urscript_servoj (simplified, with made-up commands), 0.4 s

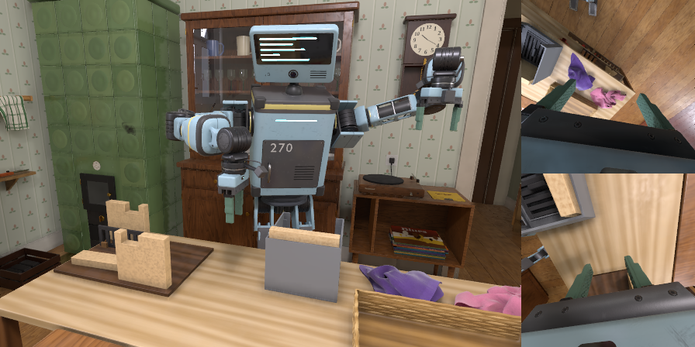R joints 107 38 -94 78 -89 87 -28, 569 -260 236, 0 0 -100, 92 -38 0, 58. L joints 142 62 -99 93 109 -111 34, 437 397 475, 0 0 -100, 0 100 0, 110. Torso joints 478. Base. Camera 1394 -277 543, -97 10 -22, 10 99 2
right: servoj([1.8715, 0.6692, -1.6337, 1.3697, -1.5497, 1.5170, -0.4806])
right: rq_move(121)
left: servoj([2.4859, 1.0779, -1.7299, 1.6285, 1.9016, -1.9434, 0.5909])
left: rq_move(0)
set_torso([0.478])
set_base([0.000, 0.000, 0.0000])

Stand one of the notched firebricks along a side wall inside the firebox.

right: servoj([1.8705, 0.8645, -1.6464, 1.3779, -1.5481, 1.5122, -0.6676])
left: servoj([2.4800, 1.0776, -1.7330, 1.6286, 1.8999, -1.9396, 0.5898])
set_torso([0.480])
